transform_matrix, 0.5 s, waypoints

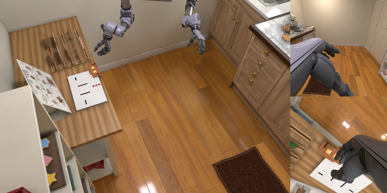R 340 -388 186, 48 -74 -47, -26 40 -88, 25, tips 15 27 124, 22 67 125, 5 67 125, -11 40 66, -27 38 59. L 297 301 244, 63 -29 -72, -63 -74 -25, 96, tips 15 12 123, 26 -105 124, 5 -106 125, -16 -106 122, -40 -102 103. Base. Camera 1584 131 1425, -58 -8 -81, -12 99 -1
right matrix: -0.841 -0.256 0.476 0.340 -0.541 0.396 -0.742 -0.388 0.002 -0.882 -0.472 0.186; gripper: 0.025; thumb: 0.015 0.027 0.124; index: 0.022 0.067 0.125; middle: 0.005 0.067 0.125; ring: -0.011 0.040 0.066; little: -0.027 0.038 0.059
left matrix: 0.458 -0.628 0.629 0.297 -0.614 -0.735 -0.288 0.301 0.643 -0.254 -0.722 0.244; gripper: 0.096; thumb: 0.015 0.012 0.123; index: 0.026 -0.105 0.124; middle: 0.005 -0.106 0.125; ring: -0.016 -0.106 0.122; little: -0.040 -0.102 0.103
base: 0.000 0.000 0.000

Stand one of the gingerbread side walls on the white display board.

right matrix: -0.848 -0.244 0.471 0.343 -0.530 0.362 -0.767 -0.387 0.017 -0.900 -0.436 0.029; gripper: 0.026; thumb: 0.015 0.026 0.124
left matrix: 0.458 -0.628 0.629 0.297 -0.614 -0.735 -0.288 0.300 0.643 -0.254 -0.722 0.244
